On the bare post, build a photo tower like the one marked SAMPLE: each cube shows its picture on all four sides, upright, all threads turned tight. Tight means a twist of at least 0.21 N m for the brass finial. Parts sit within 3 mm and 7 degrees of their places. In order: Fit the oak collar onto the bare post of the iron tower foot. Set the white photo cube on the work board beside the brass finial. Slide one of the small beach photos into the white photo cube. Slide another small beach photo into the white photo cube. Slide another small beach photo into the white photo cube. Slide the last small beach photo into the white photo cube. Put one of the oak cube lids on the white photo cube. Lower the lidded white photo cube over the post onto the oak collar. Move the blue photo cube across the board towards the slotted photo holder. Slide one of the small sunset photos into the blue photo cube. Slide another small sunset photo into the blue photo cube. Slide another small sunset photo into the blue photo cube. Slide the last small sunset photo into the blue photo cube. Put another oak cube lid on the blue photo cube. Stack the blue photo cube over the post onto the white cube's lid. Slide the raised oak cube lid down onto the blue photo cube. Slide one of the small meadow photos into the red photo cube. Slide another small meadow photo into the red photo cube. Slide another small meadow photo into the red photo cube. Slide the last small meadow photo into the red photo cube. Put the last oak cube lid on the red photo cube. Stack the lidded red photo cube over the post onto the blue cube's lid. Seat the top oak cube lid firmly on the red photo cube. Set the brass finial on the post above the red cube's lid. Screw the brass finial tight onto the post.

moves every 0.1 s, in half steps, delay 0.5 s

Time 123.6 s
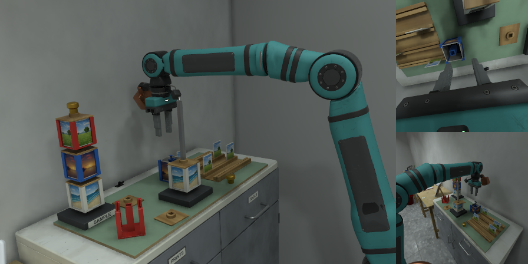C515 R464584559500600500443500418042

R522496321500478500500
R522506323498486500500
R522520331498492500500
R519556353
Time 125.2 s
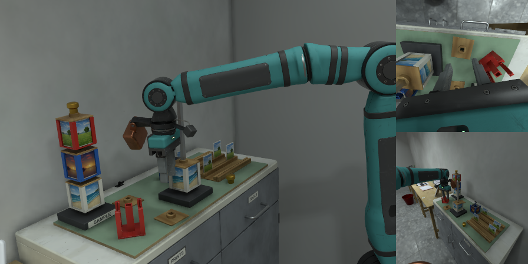C515 R471604492500600500469500405042

hold
hold
hold
hold
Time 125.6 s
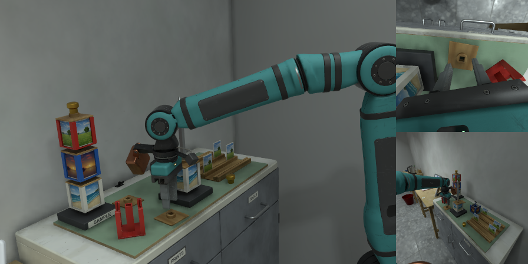C515 R471621492500600500469500405042

R502498500
R502498502
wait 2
R502514500
R500530498
R500540498
R500538498
R502526500
hold
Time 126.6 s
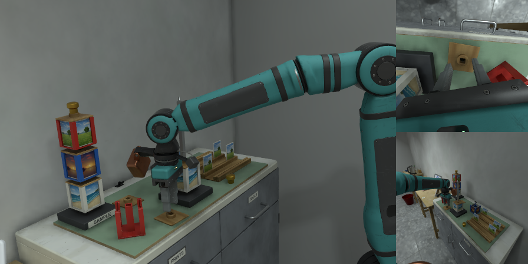C515 R472623493500600500469500405042

hold
R502500500500500500460
R502498500500500500460
R502498500500500500468
